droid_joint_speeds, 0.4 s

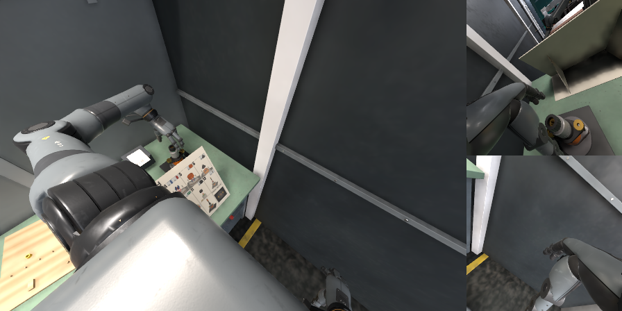R joints -48 17 -27 123 -22 -39 29, 287 -200 833, 0 1 -100, 100 0 0, 96, tips 17 -13 122, 29 106 123, 6 107 125, -18 107 121. L joints -24 77 15 74 119 -86 -103, 306 619 988, 0 0 -100, -31 95 0, 96, tips 17 13 122, 29 -106 124, 6 -107 125, -13 -40 66. Torso joints 797. Base. Head 40 52. Camera 108 49 1545, 48 40 -78, 64 -77 0

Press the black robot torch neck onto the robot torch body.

[0.01, -0.01, 0.00, -0.03, -0.01, 0.02, 0.00, 0.00, 0.000, 0.000, 0.000, 0.000, 0.000, 0.000, 0.000, 0.000, 0.000, 0.000, 0.000, 0.000, -0.50, -0.01, 0.43, -0.15, 0.19, 0.36, 0.46, 0.28, 0.000, -0.046, 0.003, -0.004, 0.040, 0.003, 0.000, 0.053, -0.001, 0.000, 0.000, 0.000, 0.009, 0.000, 0.000, 0.000, 0.00, 0.00]
